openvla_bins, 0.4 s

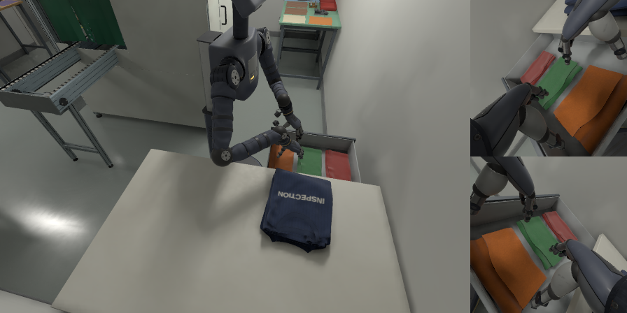R 299 -8 1252, -7 64 76, 98 -9 17, 96, tips 15 -12 123, 21 105 124, 4 106 126, -13 107 121, -28 103 103. L 328 -129 1356, -10 63 77, -83 -48 29, 96, tips 15 9 124, 21 -103 125, 4 -104 125, -12 -104 122, -28 -98 105. Base. Camera 1767, -1 -66 -75

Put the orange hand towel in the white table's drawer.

128 128 128 128 128 128 255 128 128 128 128 128 128 128 128 128 128 128 128 128 128 128 122 137 133 123 142 132 147 128 114 128 128 141 128 128 141 128 128 141 128 128 141 130 128 128 128
